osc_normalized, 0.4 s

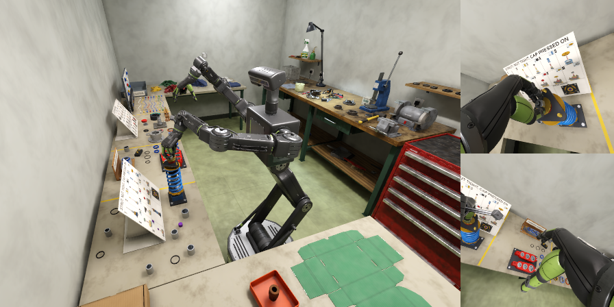R 400 -361 524, 0 0 -100, 98 -20 0, 96, tips 15 -13 123, 24 106 124, 6 106 125, -10 41 66, -22 39 60. L 549 -123 302, 0 0 -100, -93 -38 0, 15, tips 15 -31 124, 24 -60 125, 6 -62 125, -10 -43 56, -22 -42 51. Base. Camera 607 951 929, -30 -80 -51, -94 35 0

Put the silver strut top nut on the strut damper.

[-0.001, 0.003, 0.001, 0.000, 0.000, 0.000, -1.00, 0.000, 0.000, 0.000, 0.000, 0.000, 0.000, 0.000, 0.000, 0.000, 0.000, 0.000, 0.000, 0.000, 0.000, 0.000, 0.001, -0.002, 0.000, 0.007, 0.002, -0.978, 0.99, 0.001, 0.025, 0.006, 0.002, -0.010, 0.001, 0.001, -0.013, 0.001, 0.000, 0.000, 0.000, 0.000, 0.000, 0.000, 0.000, 0.000, 0.000]
